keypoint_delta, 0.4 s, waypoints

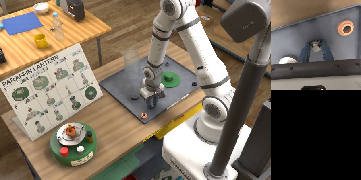R 81 1054 988, 1 100 -1, -86 0 -51, 27. Base. Camera 1074, 0 69 72, 100 0 0

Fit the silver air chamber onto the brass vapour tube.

R481460487477500486523500513 B500500500
